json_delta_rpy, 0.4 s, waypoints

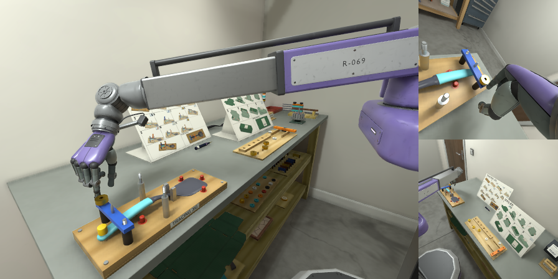R 710 400 89, 0 0 -100, -29 96 0, 17, tips 15 23 122, 15 73 123, 7 36 86, -8 31 78, -18 32 70. Base. Camera 282 664 358, 43 -84 -32, -89 -46 -1

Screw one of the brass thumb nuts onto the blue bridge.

{"arm": {"position": {"x": -11.5, "y": 27.5, "z": -0.2}, "rotation": {"roll": 0.4, "pitch": 0.2, "yaw": 0.0}, "grip": 0.19, "thumb": {"thumb_x": 0.0, "thumb_y": 0.4, "thumb_z": 0.0}, "index": {"index_x": -0.2, "index_y": 0.7, "index_z": 0.0}, "middle": {"middle_x": 0.0, "middle_y": -0.1, "middle_z": 0.0}, "ring": {"ring_x": -0.2, "ring_y": -0.3, "ring_z": -1.2}, "little": {"little_x": 0.2, "little_y": 0.2, "little_z": 0.6}}, "base": {"forward": 0.1, "left": 0.1, "turn_left": 0.0}}
